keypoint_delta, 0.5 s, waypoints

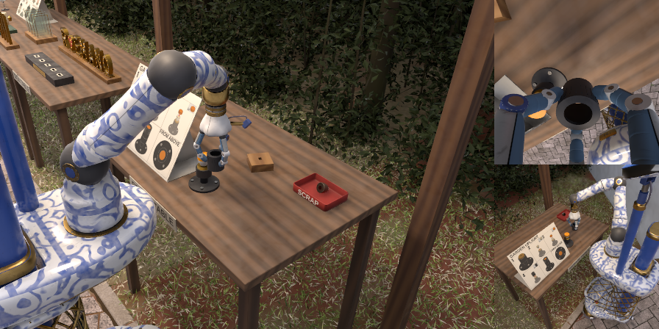R -75 687 1131, 0 100 0, -46 0 -89, 45, tips 0 -28 146, 27 16 146, -27 16 146. Base. Camera 838, 1 53 85, 100 -3 0

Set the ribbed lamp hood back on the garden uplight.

R459477576485499491511499512t500520492i473485487m528485486 B500500500
